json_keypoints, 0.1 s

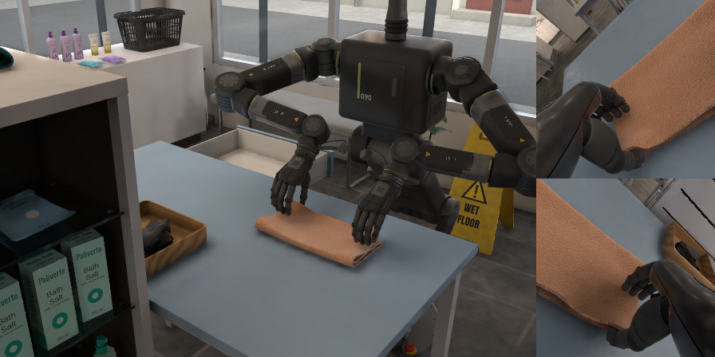R 404 -61 834, 8 0 -100, 100 3 8, 58, tips 15 10 125, 21 83 126, 4 83 126, -12 84 122, -28 86 109. L 410 169 833, 8 0 -100, -99 8 -8, 58, tips 15 -10 124, 21 -83 125, 4 -83 126, -13 -84 122, -27 -86 109. Base. Camera 1556 760 1557, -71 -57 -41, -62 78 0
{"right": {"points": [394.5, -61.1, 953.6, 365.4, -62.2, 830.8, 443.5, -60.2, 837.3], "thumb": [15.2, 9.9, 124.6], "index": [21.2, 83.3, 125.6], "middle": [4.4, 83.2, 125.5], "ring": [-12.1, 84.0, 122.0], "little": [-27.8, 86.2, 109.1]}, "left": {"points": [399.8, 169.7, 953.1, 370.9, 172.5, 830.2, 448.8, 166.4, 836.8], "thumb": [15.1, -10.0, 124.1], "index": [21.1, -83.2, 125.3], "middle": [3.7, -83.5, 125.5], "ring": [-12.7, -83.6, 121.7], "little": [-27.2, -85.6, 109.1]}, "base": [0.0, 0.0, 0.000]}

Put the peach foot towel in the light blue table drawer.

{"right": {"points": [383.2, -61.2, 950.7, 358.9, -61.7, 826.9, 436.5, -59.4, 836.3], "thumb": [15.3, 10.0, 124.6], "index": [21.4, 82.5, 125.2], "middle": [4.4, 83.3, 125.5], "ring": [-12.1, 84.2, 122.0], "little": [-27.4, 86.0, 108.8]}, "left": {"points": [388.4, 169.4, 951.2, 364.2, 171.3, 827.3, 441.7, 165.2, 836.9], "thumb": [15.2, -9.6, 123.9], "index": [20.9, -83.4, 124.9], "middle": [3.6, -83.5, 125.4], "ring": [-12.7, -83.8, 121.7], "little": [-27.1, -85.8, 109.0]}, "base": [-0.2, 0.1, 0.000]}
